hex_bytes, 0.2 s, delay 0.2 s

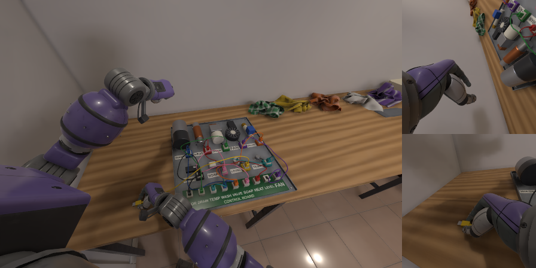R -236 561 175, -66 73 -18, -26 0 97, 4, tips 16 33 124, 16 60 126, 6 44 71, -10 40 62. L -161 293 483, -36 68 64, -83 7 -55, 13, tips 15 -27 125, 15 -67 125, 7 -43 74, -10 -40 66. Base. Head 18 46. Camera 1414, 0 72 70, 100 0 0

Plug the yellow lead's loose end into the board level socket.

8277FD7C3800800800FFF8008008007FD8128038008007F28008007F4800800800800800800DD5800800800800800800800800800800800800800800800800800
